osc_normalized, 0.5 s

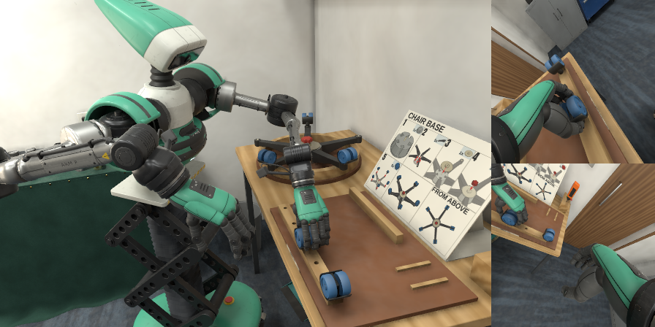R 386 -428 263, -1 0 -100, 97 26 -1, 49, tips 15 15 124, 21 79 125, 4 79 125, -13 80 122, -28 81 109. L 470 -118 62, -4 6 -100, -49 87 7, 47, tips 16 -17 124, 21 -78 125, 4 -78 125, -13 -77 122, -28 -89 109. Base. Camera 623 -867 637, -34 85 -41, 94 33 -9

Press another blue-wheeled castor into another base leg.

[0.000, 0.000, 0.000, 0.000, 0.000, 0.000, -0.03, 0.000, 0.000, 0.000, 0.000, 0.000, 0.000, 0.000, 0.000, 0.000, 0.000, 0.000, 0.000, 0.000, 0.000, 0.000, 0.001, 0.001, 0.079, -0.004, -0.003, 0.000, 0.38, 0.010, -0.087, -0.048, -0.005, 0.061, -0.020, 0.001, 0.039, -0.009, 0.003, 0.019, -0.008, 0.000, 0.012, 0.004, 0.000, 0.000, 0.000]
